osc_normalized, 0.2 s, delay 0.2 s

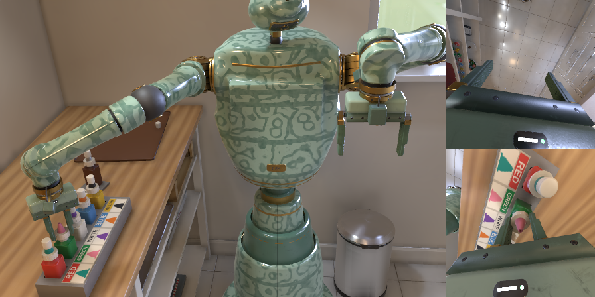R 541 -532 996, 0 0 -100, 62 -78 0, 35. L 534 207 1240, 0 0 -100, 0 100 0, 110. Base. Camera 1427 38 1746, -86 -14 -49, -12 99 -6

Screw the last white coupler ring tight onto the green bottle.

[0.002, -0.001, 0.003, -0.001, 0.003, -0.334, 0.09, 0.000, 0.000, 0.000, 0.000, 0.000, 0.000, -1.00, 0.000, 0.000, 0.000]
